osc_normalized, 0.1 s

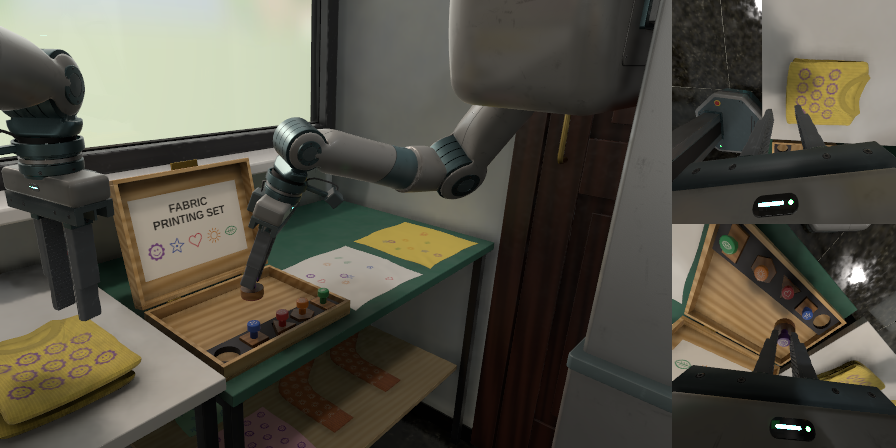R 473 139 118, 28 20 -94, -59 81 0, 22. L 407 444 203, 0 0 -100, 96 27 0, 40. Base. Camera -194 602 502, 66 -67 -33, -70 -71 3

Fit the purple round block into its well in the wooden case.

[-0.055, 0.104, -0.025, -0.004, -0.007, -0.039, 0.78, 0.000, 0.000, 0.000, 0.000, 0.000, 0.000, 0.38, 0.000, 0.000, 0.000]
